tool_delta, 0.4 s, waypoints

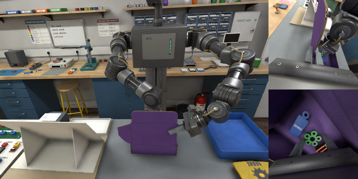R 71 655 615, 0 100 -1, -58 0 -81, 65. L 146 498 522, -83 54 13, 15 0 99, 7. Base. Camera 673, -2 47 88, 100 5 0

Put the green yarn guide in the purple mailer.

R492506414499503504500 L496499501500499501493 B500500500
